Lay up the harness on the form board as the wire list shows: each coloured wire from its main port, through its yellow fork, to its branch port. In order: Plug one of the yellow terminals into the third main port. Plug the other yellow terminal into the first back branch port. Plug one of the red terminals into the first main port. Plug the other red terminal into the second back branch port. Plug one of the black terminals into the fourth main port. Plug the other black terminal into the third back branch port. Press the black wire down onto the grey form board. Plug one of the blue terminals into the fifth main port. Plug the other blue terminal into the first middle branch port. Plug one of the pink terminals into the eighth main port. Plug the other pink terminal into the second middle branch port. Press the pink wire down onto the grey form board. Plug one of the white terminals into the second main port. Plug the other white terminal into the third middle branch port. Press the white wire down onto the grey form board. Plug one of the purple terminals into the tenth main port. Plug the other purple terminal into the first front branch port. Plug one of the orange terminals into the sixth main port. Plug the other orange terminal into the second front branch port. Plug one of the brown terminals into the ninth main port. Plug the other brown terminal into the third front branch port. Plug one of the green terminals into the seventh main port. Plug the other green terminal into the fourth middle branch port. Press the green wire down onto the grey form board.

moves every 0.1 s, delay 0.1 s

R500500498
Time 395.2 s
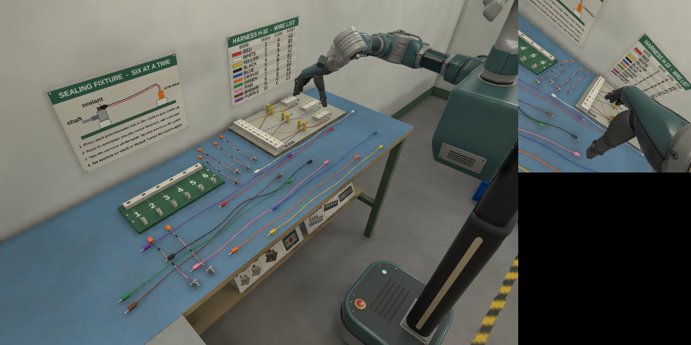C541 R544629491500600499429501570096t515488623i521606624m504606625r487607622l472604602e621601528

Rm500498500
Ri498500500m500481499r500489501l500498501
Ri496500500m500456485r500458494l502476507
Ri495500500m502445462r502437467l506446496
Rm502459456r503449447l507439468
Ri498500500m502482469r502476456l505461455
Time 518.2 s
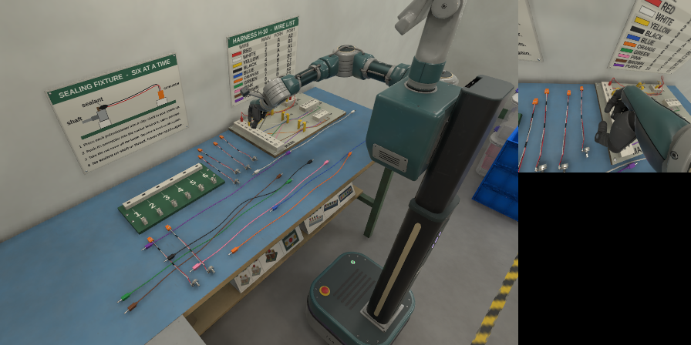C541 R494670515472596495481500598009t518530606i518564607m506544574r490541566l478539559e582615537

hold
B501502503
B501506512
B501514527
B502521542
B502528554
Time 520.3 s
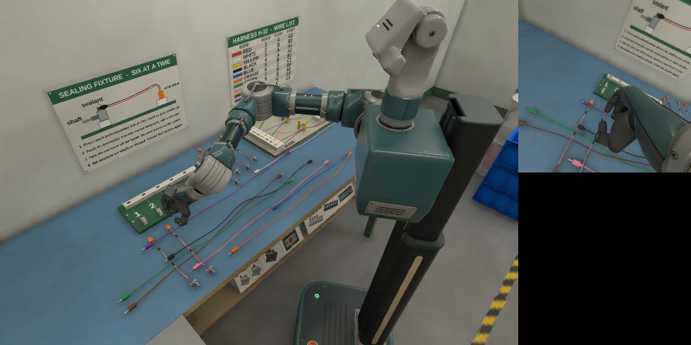C541 R442670396480596480428500570009t518530606i518564607m506544574r490541566l478539559e502615464

hold
hold
hold
hold
R501512500
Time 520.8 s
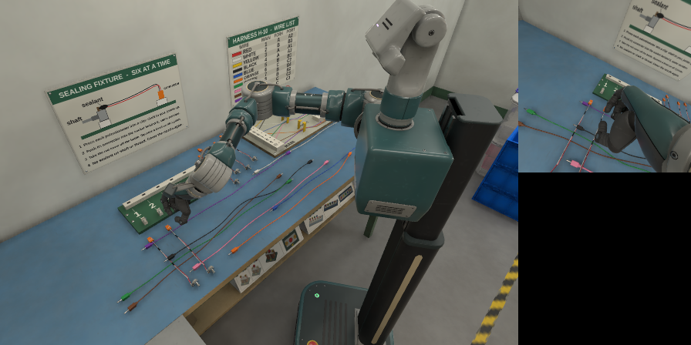C541 R442670396480596480428500570009t518530606i518564607m506544574r490541566l478539559e502615464

R502525500
R503541501
R502547501500500499500e502525498
R503545501e502522497
R502534500e502516498
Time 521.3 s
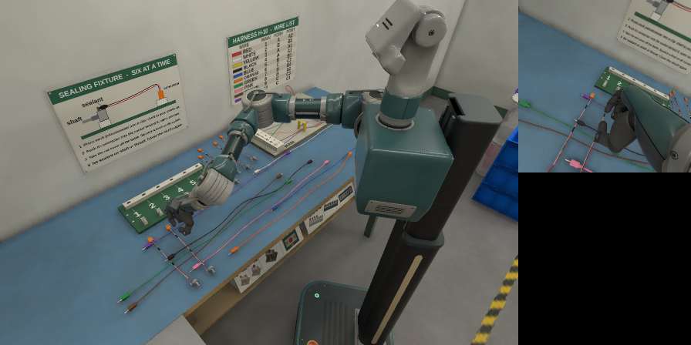C541 R443686397481596480428501570009t518530606i518564607m506544574r490541566l478539559e502625463

R502519500
R501507500
hold
hold
hold
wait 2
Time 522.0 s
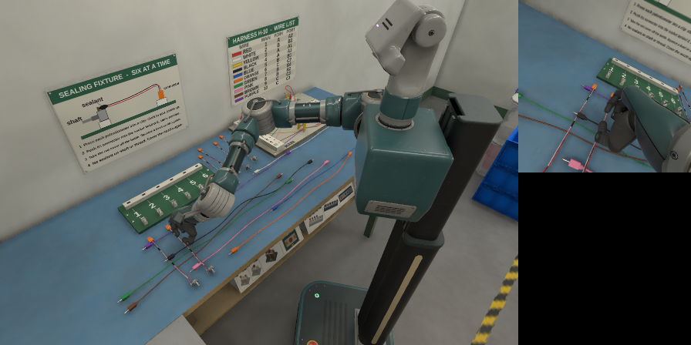C541 R443693397481596480428501570009t518530606i518564607m506544574r490541566l478539559e502628462

hold
R501500500
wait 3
R497506494497500503500t500501500i500499500
R492512489494501507500t500504499i500497499m500500498r500500498l500500498
R488517486491501509500t500502500i500499500m499500500r500499500l501500500
R487518485490502510500t500504499i501496499m500500498r500500498l501500499
R489519487491502509500t500499500i500499500m500500501r500500501l500500501
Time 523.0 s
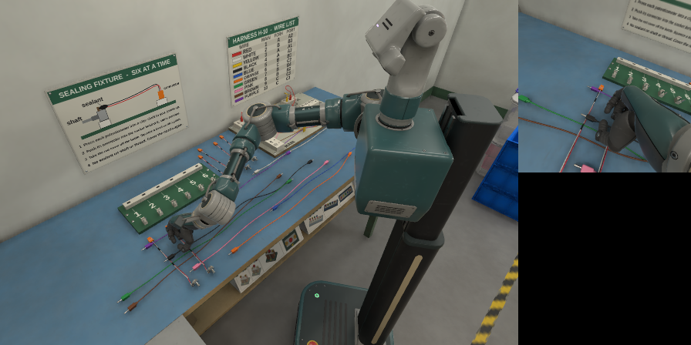C541 R438699392470591470430500571005t518533606i518562607m506543573r490540565l479539559e504635461

R492519490493501507500t500502499i500497499m500500499r500500499l500500499e503516493
R496516495t499498501i499502501m500500502r500500501l500500501
R499512498m500500501
R501506499
R501503499t500499501
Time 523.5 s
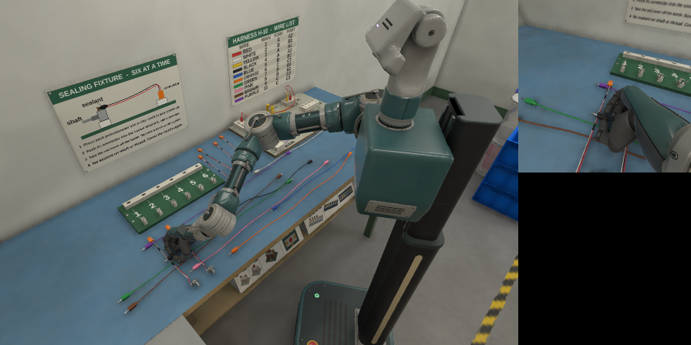C541 R436706389464587465430500572005t518533606i518561607m506543574r490540566l479539559e505640459

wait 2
R501501499500501500500t500504501i500496501
R502500499
hold
Rt500503500i501495500
R501501499t500499500i500499500
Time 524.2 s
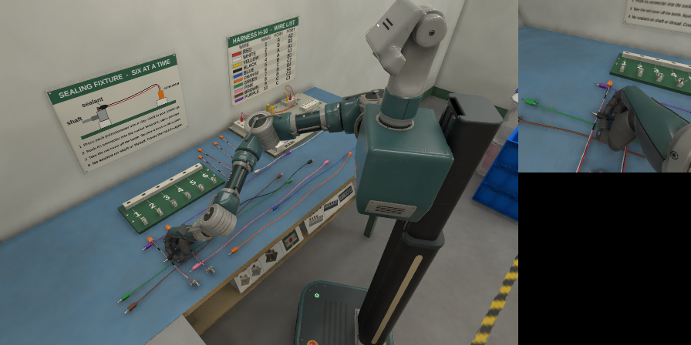C541 R436706389464587465431500572001t518535607i518559608m506543574r490540566l479539559e505640458

Rt501507495i502491495m500500499r500500499l500500499
Rt502516490i504484489m500500497r500500497l500500497
Rt503522485i505479484l501500497
R501500499t502520488i504481487m500500497r500500497
Rt503522485i505479485m500500497r500500497l501501498
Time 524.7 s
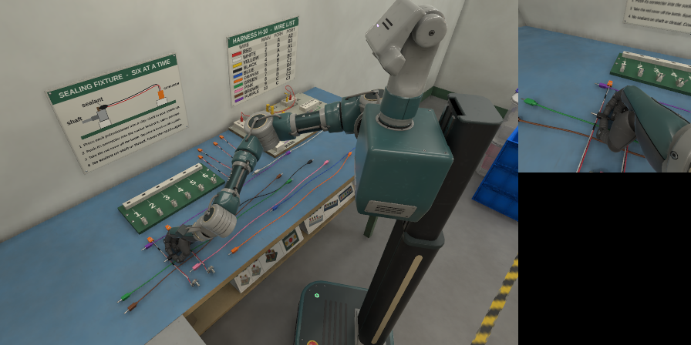C541 R436706389464587465431500572000t518536606i519557607m506543571r490540563l479539557e505640458

Rm500500497l501501498
R501495499m500500497r500500497l500500498
R501485499t503523485i505478484m500500497r500500497l500500498
R501474501t502521486i505479485m500500497l500500498e497485507
R503466504t501517489i503483489m500500497r500501497l500501498e497480511
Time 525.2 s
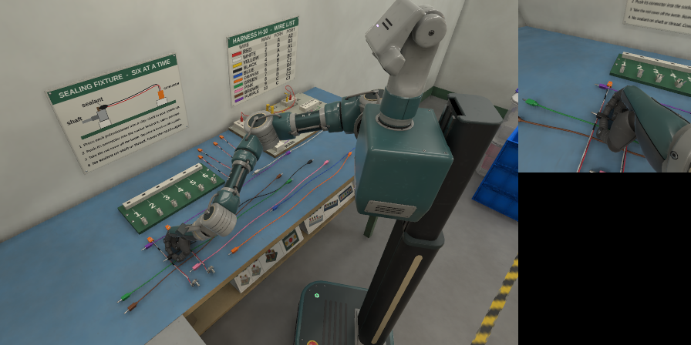C541 R436702389464587465431500572000t519536606i519556608m507543567r490540559l479540554e504637460

R504465506t501513492i503487492m500500497l500501498e498480513
R504466507t500511494i502489493r500501498l500501498e499482512
R503475505m500501498r500501498e499486508
R502487502l500501499
Rt501511494m500502499r499502499
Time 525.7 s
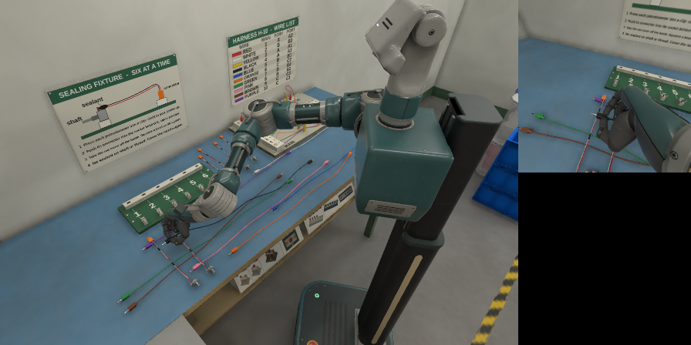C541 R437687392464587465431500572000t518536606i518556608m507544563r490542556l478541551e503629465

Rm500501500
hold
R501498499
R501488499
R501475499500499500500
R507465500503496499500
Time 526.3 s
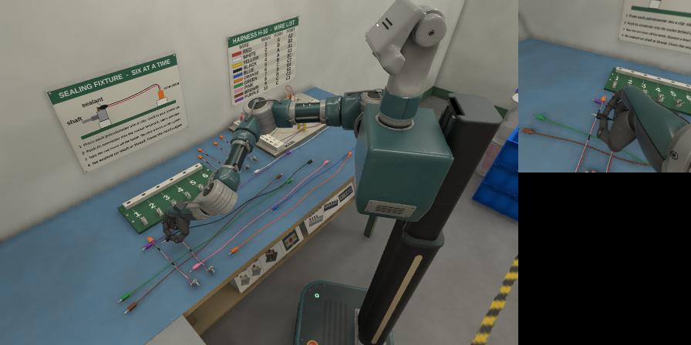C541 R437684392464587465431500572000t518536606i519556608m507545562r490543555l478542550e503627465

R516462501506491499500e500472512
R528465503510485498500
R538471504513479498500t502513492i503487491
R544475505516476497500t502516491i503485490
R545475505516475497500t502518489i504483488e509468520
